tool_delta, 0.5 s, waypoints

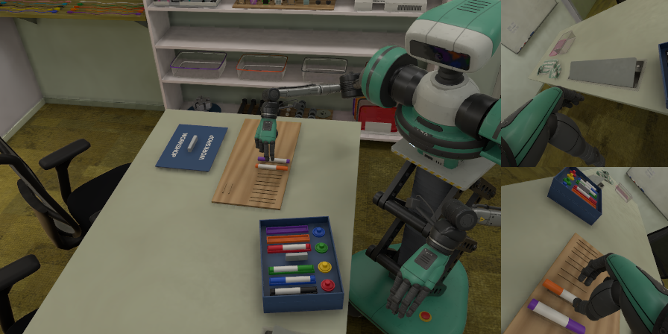R 10 1115 1445, 0 100 0, -21 0 -98, 29, tips 15 25 124, 24 69 125, 7 69 125, -10 40 66, -21 39 59. L 307 950 685, -1 100 0, 79 1 62, 96, tips 15 12 123, 21 -106 124, 4 -106 125, -13 -107 122, -28 -104 102. Base. Camera 1196, -4 63 78, 100 6 0

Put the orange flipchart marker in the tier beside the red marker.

R500499554500500500490t500506500i500496500m500493500r500500500l500501499 L500500500 B500500500
